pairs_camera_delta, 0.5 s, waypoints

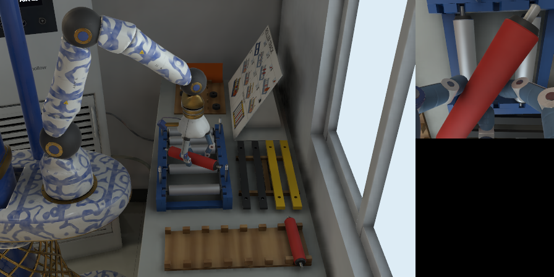R -41 55 1553, 0 83 56, 48 -49 73, 33, tips 0 -29 147, 18 13 145, -18 13 145. Base. Camera 1071, 0 -82 -57

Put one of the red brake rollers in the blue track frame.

position x=-8 y=-29 z=+117 rotation rx=+0.8 ry=-22.6 rz=-15.7 grip=-15 thumb thumb_x=+0 thumb_y=+9 thumb_z=-3 index index_x=-4 index_y=-5 index_z=-2 middle middle_x=+6 middle_y=-6 middle_z=-3 | base forward=+0 left=+0 turn_left=+0.0
